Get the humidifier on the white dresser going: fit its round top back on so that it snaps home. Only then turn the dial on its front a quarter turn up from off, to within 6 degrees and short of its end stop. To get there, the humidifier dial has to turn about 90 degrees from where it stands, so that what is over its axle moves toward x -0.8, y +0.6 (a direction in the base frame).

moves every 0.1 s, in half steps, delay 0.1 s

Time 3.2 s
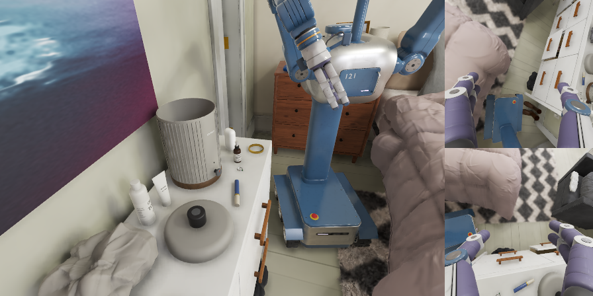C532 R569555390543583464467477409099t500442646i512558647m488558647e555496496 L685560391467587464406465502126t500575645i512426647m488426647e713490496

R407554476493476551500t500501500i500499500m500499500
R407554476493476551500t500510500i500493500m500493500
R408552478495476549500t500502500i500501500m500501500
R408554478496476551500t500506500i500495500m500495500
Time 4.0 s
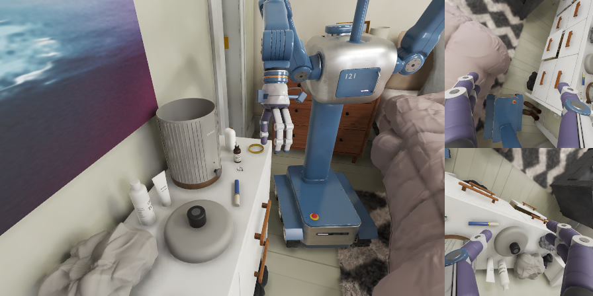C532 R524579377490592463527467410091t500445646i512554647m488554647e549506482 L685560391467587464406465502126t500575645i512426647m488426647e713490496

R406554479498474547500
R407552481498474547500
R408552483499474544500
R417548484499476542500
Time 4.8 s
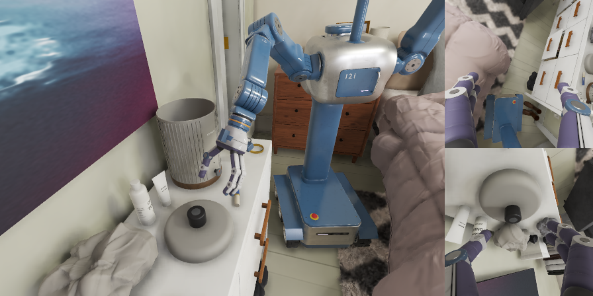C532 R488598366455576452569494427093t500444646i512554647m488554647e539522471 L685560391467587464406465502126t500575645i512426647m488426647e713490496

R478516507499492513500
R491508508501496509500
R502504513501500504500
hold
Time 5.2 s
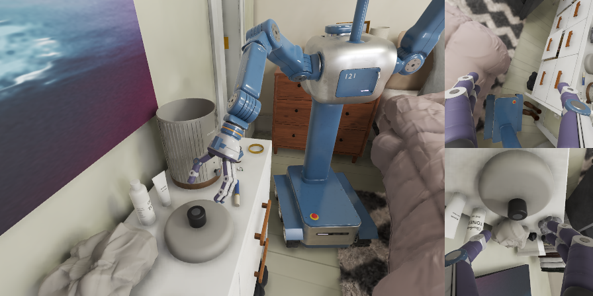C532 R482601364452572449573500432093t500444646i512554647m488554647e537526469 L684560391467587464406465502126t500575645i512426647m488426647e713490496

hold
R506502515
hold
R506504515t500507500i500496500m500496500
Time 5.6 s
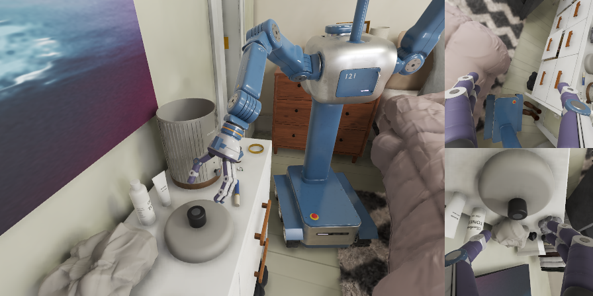C532 R482601364452572449573500431093t500444646i512554647m488554647e537526469 L685560391467587464406465502126t500575645i512426647m488426647e713490496

R503512512
R498524508501500502500
R492538503501500504500t500502500i500496500m500496500
R488548501i500496500m500496500
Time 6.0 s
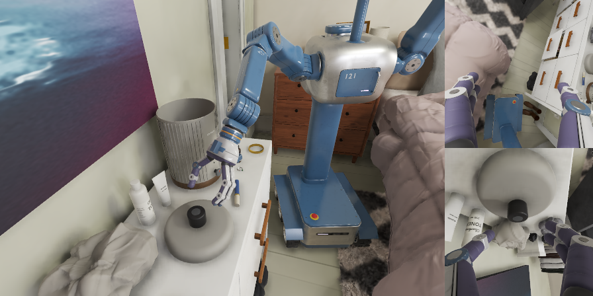C532 R481604363452572449573500432083t500451645i512551647m488551647e537528468 L685560391467587464406465502126t500575645i512426647m488426647e713490496

R488550501t500501500i500496500m500496500
R488546501t500502500i500496500m500496500
R493538505501498504500t500503500i500496500m500496500
R497530509501498504500t500503500i500496500m500496500
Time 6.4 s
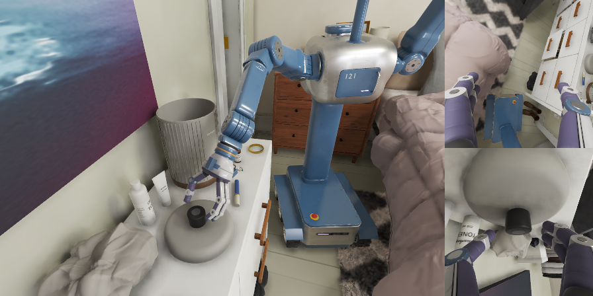C532 R477614359452571449573500431078t500452645i512546647m488546647e538537462 L685560391467587464406465502126t500575645i512426647m488426647e713490496

R499518513t500503500i500496500m500496500
R501510516t500503500i500495500m500495500
Rt500503500i500495500m500495500
Rt500504500i500495500m500495500
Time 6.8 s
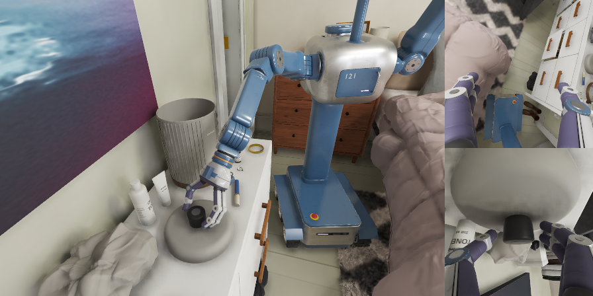C532 R475618357452571449573500432069t500455645i512542647m488542647e539542459 L685560391467587464406465502126t500575645i512426647m488426647e712490496

Rt500505500i500495500m500495500
Rt500505500i500495500m500495500
Rt500505500i500495500m500495500
Rt500505500i500495500m500495500
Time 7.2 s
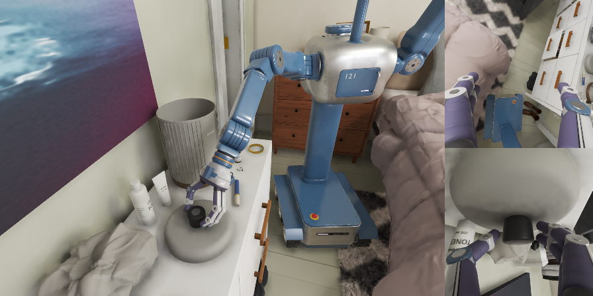C532 R475618357452571449573500432059t500460645i512536647m488536647e539543458 L685560391467587464406465502126t500575645i512426647m488426647e712490496

Rt500505500i500495500m500495500
Rt500505500i500494500m500494500
Rt500505500i500494500m500494500
Rt500505500i500494500m500494500
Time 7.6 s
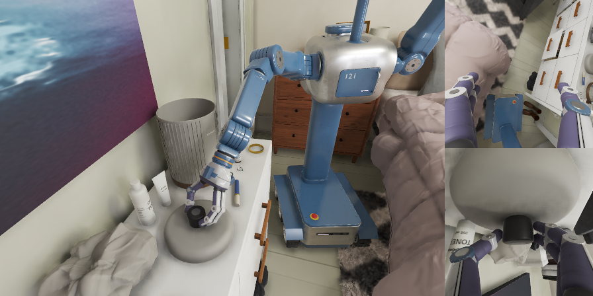C532 R475618357452571449573500432048t500466646i512530647m488530647e539543458 L685560391467587464406465502126t500575645i512426647m488426647e712490496

Rt500501500i500499500m500494500
Ri500498499m500499499
Rt500510498i500492498m500493498
Rt500520495i500485496m500487496
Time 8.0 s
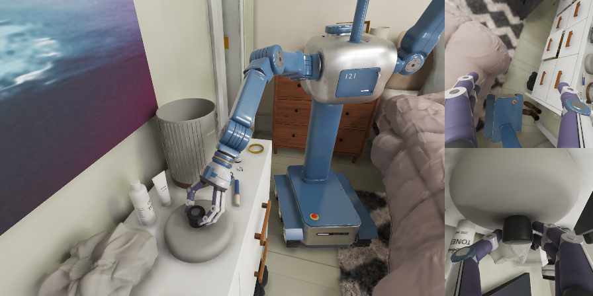C532 R475618357452571449573500432045t500466646i512529647m488527647e539543458 L685560391467587464406465502126t500575645i512426647m488426647e712490496

R509496523t500527491i500481494m500482494
R510496525t500525492
R510496525t500525492i500480494m500481494
hold
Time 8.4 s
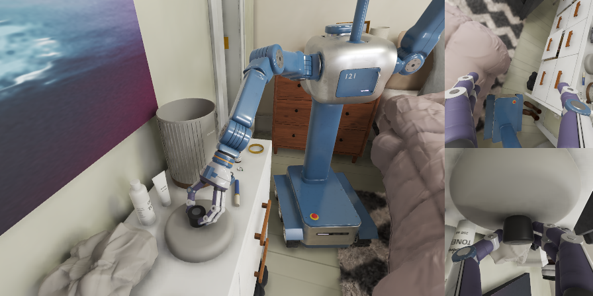C532 R475619357452571449573500432041t500469645i512528646m488526646e539542459 L685560391467587464406465502126t500575645i512426647m488426647e712490496

R509496523
hold
R507492522
R509480523504500502500
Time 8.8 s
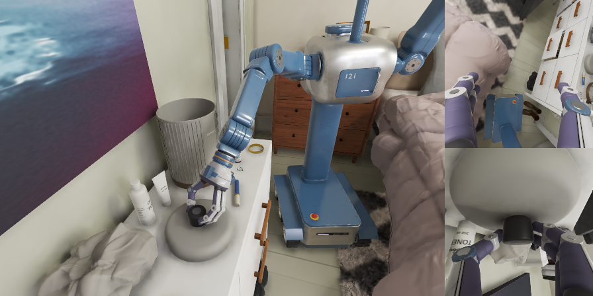C532 R475618358452571449573500432041t500469645i512528646m488526646e538542459 L685560391467587464406465502126t500575645i512426647m488426647e712490496

R509464523
R509446523501504502500
R510428522501508502500
R511410524501512502500
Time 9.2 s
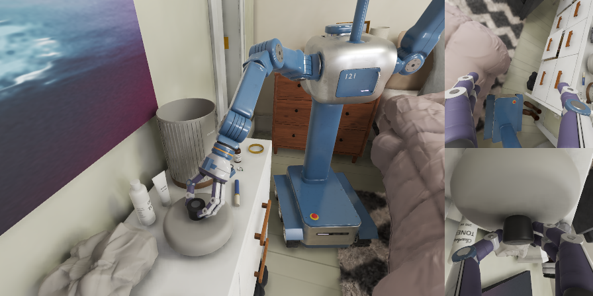C532 R476610358452572450572499430041t500469645i512528646m488526646e539538460 L684560391467587465406465502126t500575645i512426647m488426647e712490496

R512400525501516502500
R510398529501518502500
R511398531501520502500
R511404534501522502500
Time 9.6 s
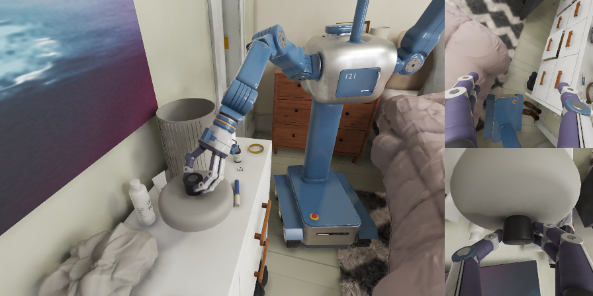C532 R476589360447572455564500424041t500469645i512528646m488526646e541529464 L685560391467587465406465502126t500575645i512426647m488426647e712490496

R516410538503522501500
R518412544502522499500
R519416550502522499500
R516422559504522499500
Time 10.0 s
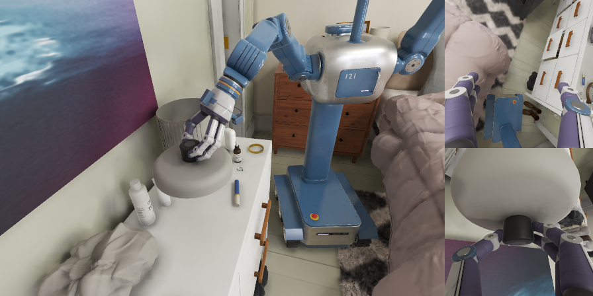C532 R477567365441572463552499415041t500469645i512528646m488526646e545522466 L685560391467588465406465502126t500575645i512426647m488426647e712490496

R513428566504524499500
R508438576504528499500
R502448588504532499500
R496462597502532499500
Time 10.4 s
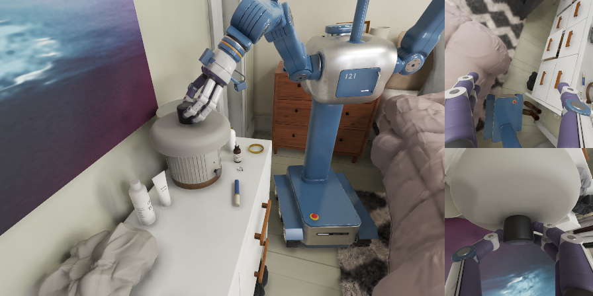C532 R477549376435571475535500407041t500469645i512528646m488526646e548515470 L685560391467588465406465502126t500575645i512426647m488426647e712490496

R490474606502534499500
R488492610504532499500
R486504611504534499500
R485512609502534499500
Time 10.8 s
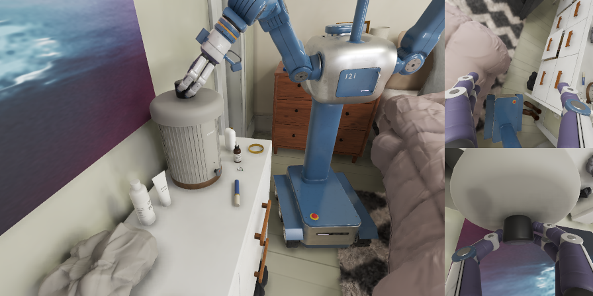C532 R474542397431571490513500401041t500469645i512528646m488526646e546508481 L685560391467588465406465502126t500575645i512426647m488426647e712490496

R484514605500532500500
R485516595502530499500
R487518584502528499500
R490522567502524499500
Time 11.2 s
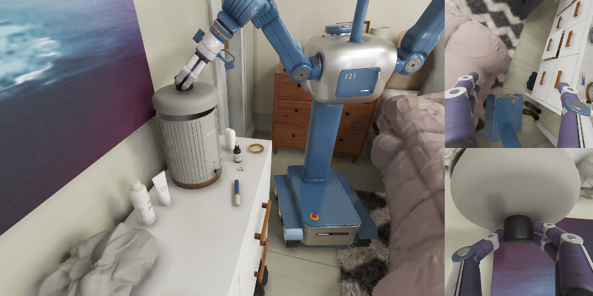C532 R470544416430571506491499400041t500469645i512528646m488526646e539506494 L685560391467587465406465502126t500575645i512426647m488426647e712490496

R495522549502518499500
R498520533502512499500
R501514519
R505508511
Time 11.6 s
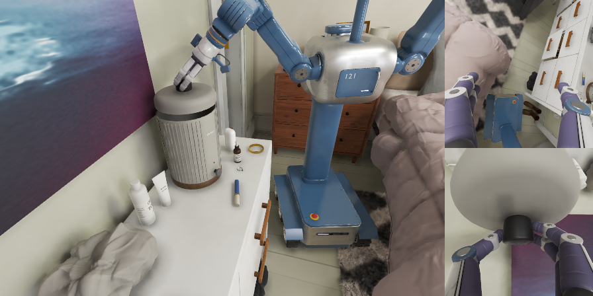C532 R468548424432572513480500402041t500469645i512528646m488526646e534508499 L684560391467587465406465502126t500575645i512426647m488426647e712490496

R506504508
hold
hold
hold
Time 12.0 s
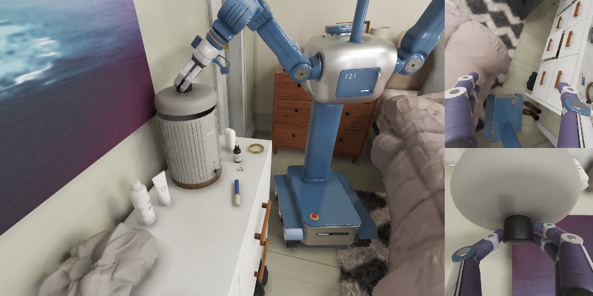C532 R468548425432572514480500402041t500469645i512528646m488526646e534508499 L685560391467587464406465502126t500575645i512426647m488426647e712490496

hold
hold
R505502507
hold
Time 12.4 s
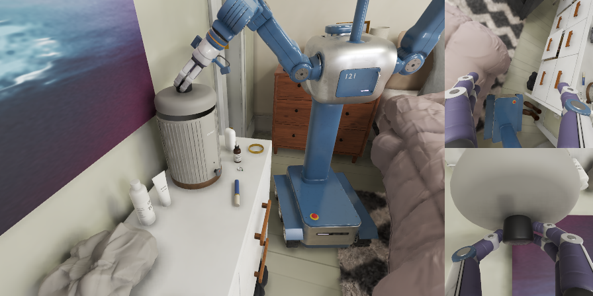C532 R468549425432572514480500402041t500469645i512528646m488526646e534508499 L685560391467587464406465502126t500575645i512426647m488426647e712490496

hold
R505502507
R503504505
R501508504499502498500
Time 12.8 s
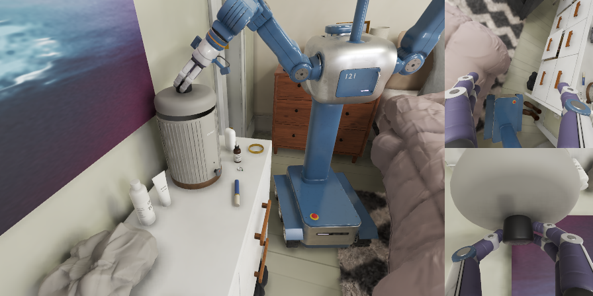C532 R467549424432572514480500402041t500469645i512528646m488526646e534508499 L685560391467587464406465502126t500575645i512426647m488426647e712490496

R501510504
R502512506499500498500
R505510507
R505510507
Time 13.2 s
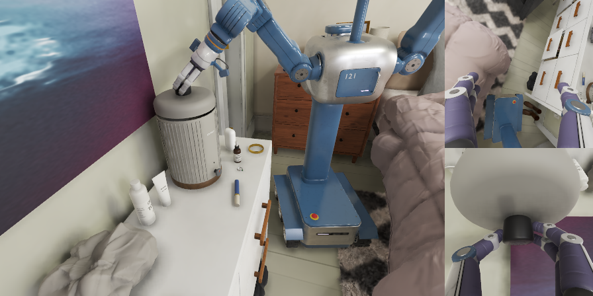C532 R467551424432572513480499402041t500469645i512528646m488526646e533509498 L684560391467587465406465502126t500575645i512426647m488426647e712490496

R505508507
R506508508
R504508509
R504510509
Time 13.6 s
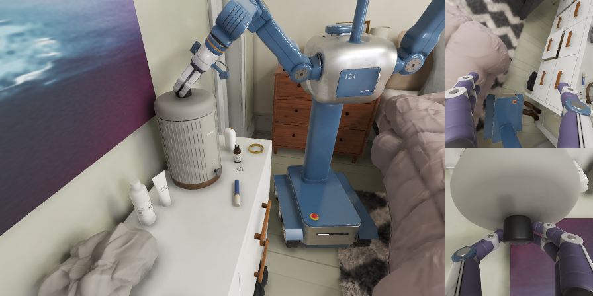C532 R467552423432572513480499402041t500469645i512528646m488526646e533509498 L685560391467587465406465502126t500575645i512426647m488426647e712490496

R503510508
R505514507
R502520506
R502526506
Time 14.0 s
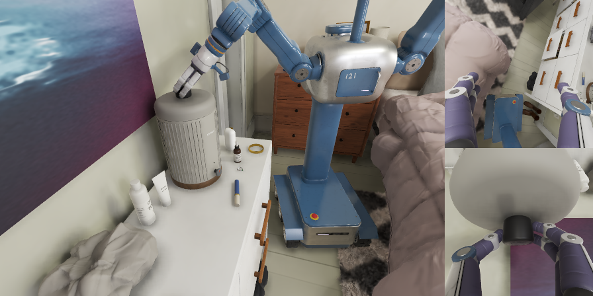C532 R467553424432572513480499402041t500469645i512528646m488526646e532509498 L685560391467587464406465502126t500575645i512426647m488426647e712490496

R501528504
R501534504
R499538503
R498540504
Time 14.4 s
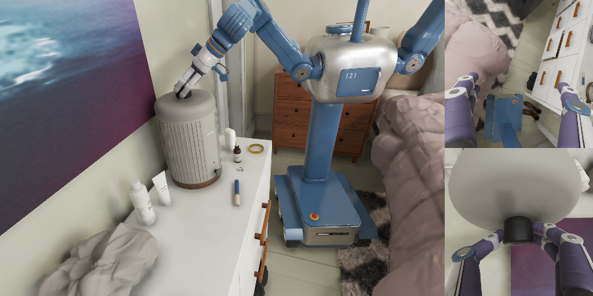C532 R467553424431571513480498402041t500469645i512528646m488527646e532510498 L685560392467587464406465502126t500575645i512426647m488426647e712490496

hold
R498540501
hold
hold
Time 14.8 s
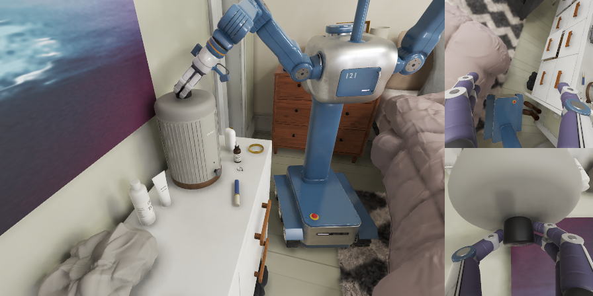C532 R467553424430571513480498402041t500470645i512529646m488527646e532510498 L686560392467587464406465502126t500575645i512426647m488426647e712490496

R499534503
R499526503503500493500
R501518504
R503510505
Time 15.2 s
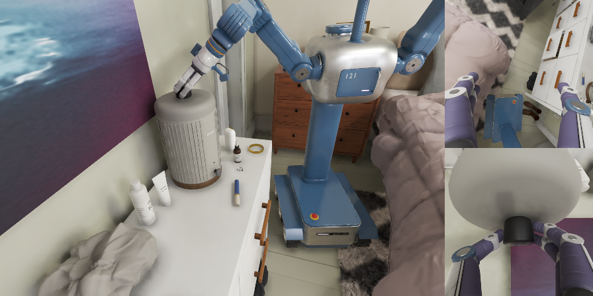C532 R467553424431571513480499402041t500469645i512529646m488527646e532510498 L685560392467587464406465502126t500575645i512426647m488426647e712490496

R503504505
R505500507
R505500507
R505500507
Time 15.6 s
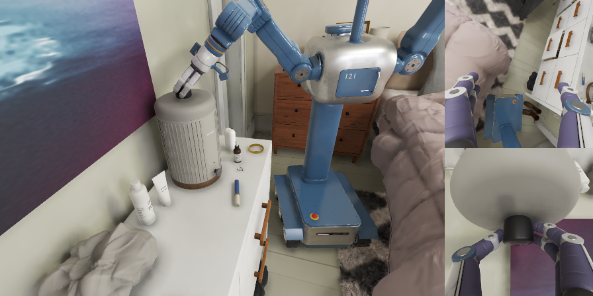C532 R467553424432572513480499402041t500469645i512528646m488526646e533510498 L685560391467587464406465502126t500575645i512426647m488426647e712490496

hold
hold
Rt500513497i500490498m500490498 L508502504
Rt500501500i500500501m500500501
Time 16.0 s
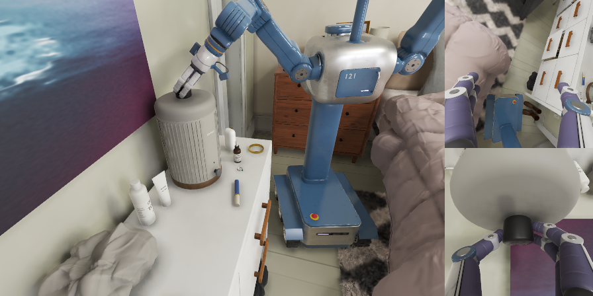C532 R467553424432572513480499402041t500469645i512528646m488526646e533509498 L685560391467587464406465502126t500575645i512426647m488426647e712490496

Rt500498500i500502500m500502500
Rt500496500i500504500m500504500
Rt500493499i500509499m500511499
Rt500492500i500508500
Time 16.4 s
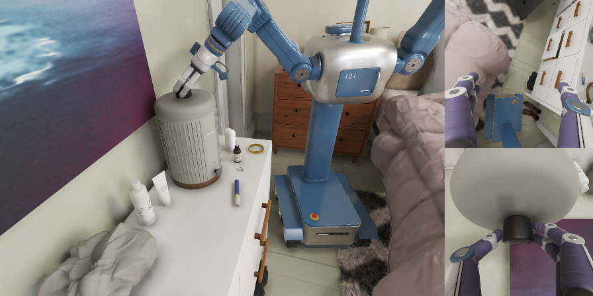C532 R467553423432572513480499402048t500465645i512531647m488529647e533509498 L685560391467587464406465502126t500575645i512426647m488426647e713490496

R506502508t500496500
Rm500503500
R511496509t500501500
R518486509
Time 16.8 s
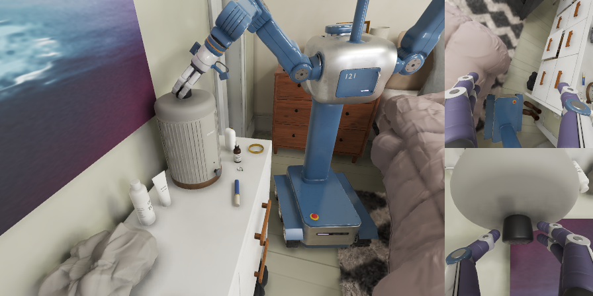C532 R467552423432572513480500402061t500460645i512538647m488538646e533509498 L685560391467587464406465502126t500575645i512426647m488426647e713490496

R532476505502502499500t500501500
R549468498503502498500
R566470487508502497500
R585484476515502497500
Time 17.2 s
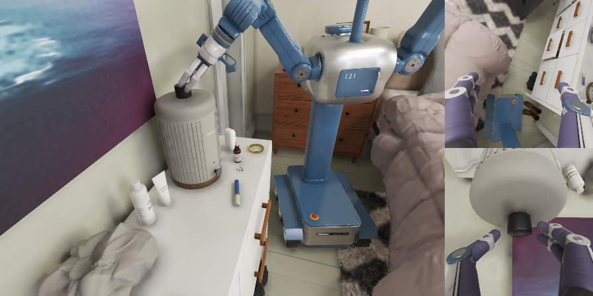C532 R474547422433573515479501402061t500460645i512538647m488538646e537506497 L685560391467587464406465502126t500575645i512426647m488426647e713490496

R593508466519504496500
R588534462521504495500
R573558462523504494500
R558576465523504494500
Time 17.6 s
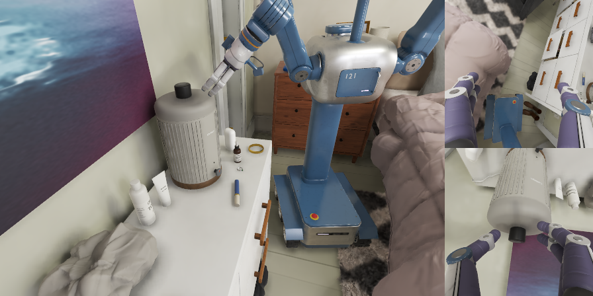C532 R492549415435571527477516404060t500460645i512538647m488538646e550503485 L685560391467587464406465502126t500575645i512426647m488426647e713490496

R543590471523502494500
R527596479521502495500
R517600486521502495500
R508606490518502495500
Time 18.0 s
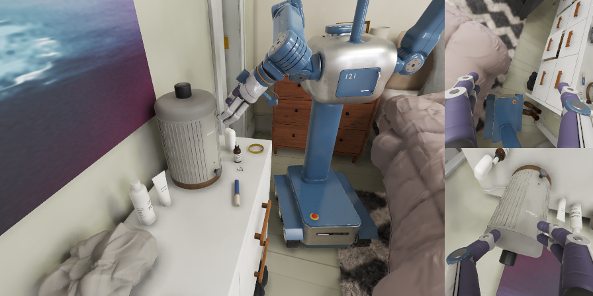C532 R499568408438567540476533409060t500460645i512538647m488538646e556512469 L685560391467587464406465502126t500575645i512426647m488426647e713490496

R501608494518500495500
R497610499518500495500
R498608504517498496500
R497610507517498496500
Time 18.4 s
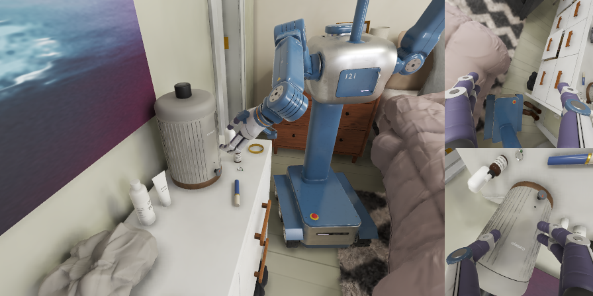C532 R499590405440563550477546414060t500460645i512538647m488538646e556525457 L685560391467587464406465502126t500575645i512426647m488426647e713490496

R498606511517498496500
R500596514515498494500
R504582519514496495500
R506568523512496497500
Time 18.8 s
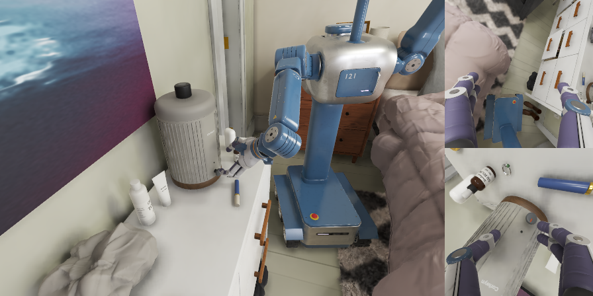C532 R497610404441560555479554419060t500460645i512538647m488538646e556542449 L685560391467587464406465502126t500575645i512426647m488426647e713490496

R508554526512498497500
R509538528
R511528531
R513520533509498499500
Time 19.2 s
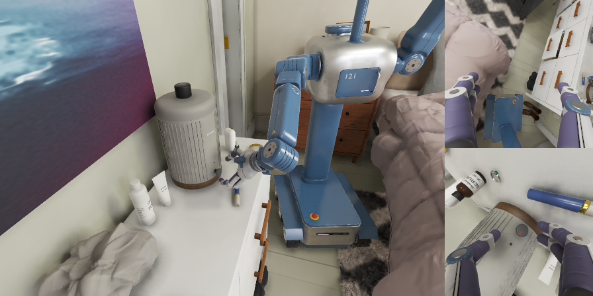C532 R496618403441558556480557420060t500460645i512538647m488538646e556551446 L685560391467587464406465502126t500575645i512426647m488426647e713490496

R514514531
hold
hold
R509520535508502504500t500505500i500495500m500495500
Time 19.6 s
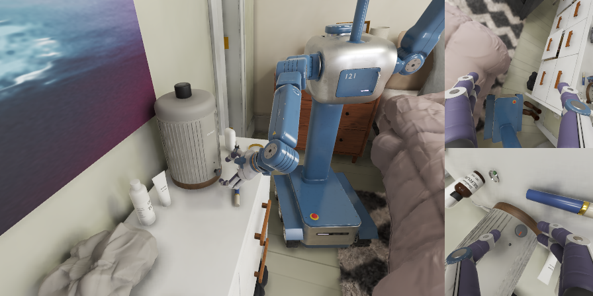C532 R496618403440558555481557420060t500460645i512538647m488538646e557551446 L685560391467587464406465502126t500575645i512426647m488426647e713490496

R505524535508504512500
R499530537508504519500t500505500i500495500m500495500
R494532541509506523500t500505500i500495500m500495500
R496530544508504519500t500505500i500495500m500495500
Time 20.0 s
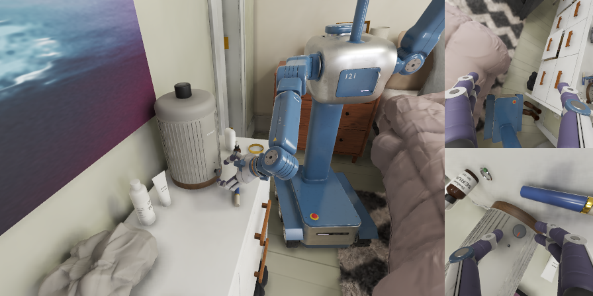C532 R493621403436551557472553420051t500465645i512533647m488534646e557556445 L685560391467587464406465502126t500575645i512426647m488426647e713490496

R499526544508502512500t500505500i500495500m500495500
R503518544t500505500i500495500m500495500
R509516542t500505500i500495500m500495500
Rt500505500i500495500m500495500
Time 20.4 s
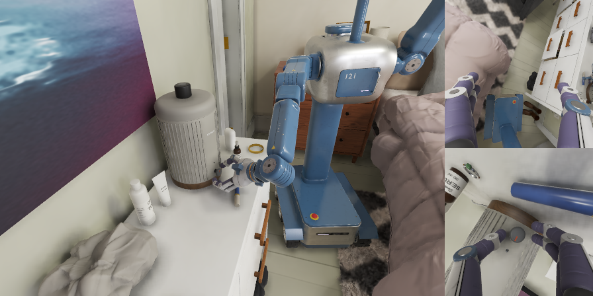C532 R490622405433545558465550421040t500471645i512528647m488528646e557561445 L685560391467587464406465502126t500575645i512426647m488426647e713490496

Rt500505500i500495500m500495500
R515516536t500505500i500495500m500495500
Rt500505500i500495500m500495500
Rt500499500i500495500m500495500
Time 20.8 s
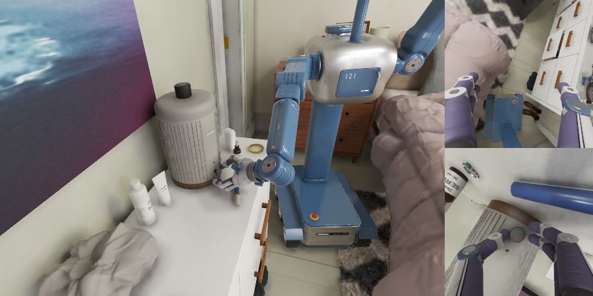C532 R490623405433546558465550421029t500476646i512522647m488523646e556560445 L685560391467587464406465502126t500575645i512426647m488426647e713490496

Rt500499500i500495500m500495500
Rt500499500i500495500m500495500
Ri500495500m500495500
Ri500495500m500495500
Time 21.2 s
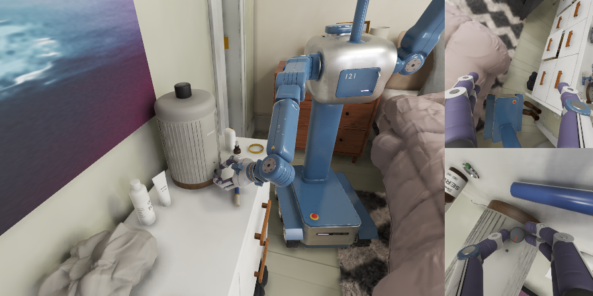C532 R490623405433546558466550421025t500475646i512517647m488517646e557561445 L685560391467587465406465502126t500575645i512426647m488426647e713490496

Ri500495500m500495500
Ri500495500m500501500
Ri500495500m500501500
Ri500495500
